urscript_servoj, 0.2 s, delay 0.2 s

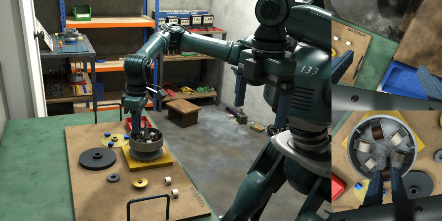R joints 105 44 -108 91 -79 83 -95, 507 -233 118, 0 0 -100, 65 76 0, 14. L joints 125 40 -93 100 -60 105 -117, 402 166 324, 1 0 -100, 0 100 0, 110. Torso joints 378. Base. Camera 884 618 599, -45 -79 -41, -88 48 4
servoj([1.8364, 0.7615, -1.8820, 1.5861, -1.3847, 1.4429, -1.6535]) # right
rq_move(223) # right
servoj([2.1832, 0.7012, -1.6146, 1.7434, -1.0481, 1.8280, -2.0393]) # left
rq_move(0) # left
set_torso([0.378])
set_base([0.000, 0.000, 0.0000])

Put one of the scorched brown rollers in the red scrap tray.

servoj([1.9298, 0.8437, -1.8698, 1.6186, -1.3402, 1.5340, -1.7020]) # right
rq_move(255) # right
servoj([2.1835, 0.6997, -1.6145, 1.7436, -1.0480, 1.8276, -2.0381]) # left
